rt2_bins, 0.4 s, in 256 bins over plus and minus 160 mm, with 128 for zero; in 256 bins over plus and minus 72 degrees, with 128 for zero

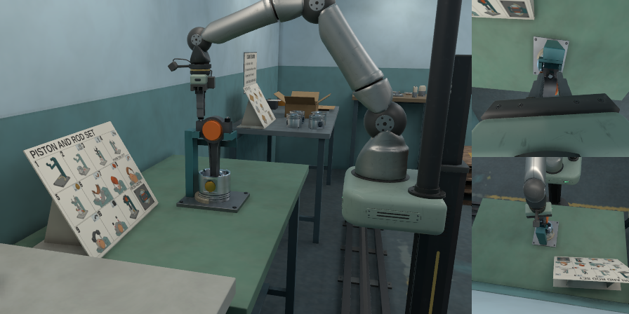R 595 12 1071, -1 0 -100, 20 -98 0, 25. Camera 128 1315 1269, 25 -94 -24, -96 -26 1

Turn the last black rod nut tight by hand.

0 128 129 127 128 128 216 196
